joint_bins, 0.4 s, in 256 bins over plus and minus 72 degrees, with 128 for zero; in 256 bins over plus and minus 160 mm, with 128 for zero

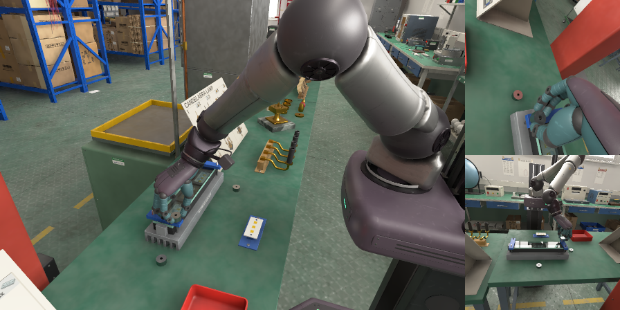R joints -48 60 -55 109 -72 -61 62, 525 134 916, 0 -1 -100, 63 77 -1, 17, tips 17 30 124, 24 62 125, 6 62 125, -10 40 63, -21 39 56. Torso joints 751. Base. Camera 258 587 1376, 24 -84 -49, -95 -30 4

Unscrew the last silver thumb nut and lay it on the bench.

142 138 130 96 93 92 90 4 127 130 127 128 128 127 128 128 128 128 128 126 128 129 125 128 128 128 128
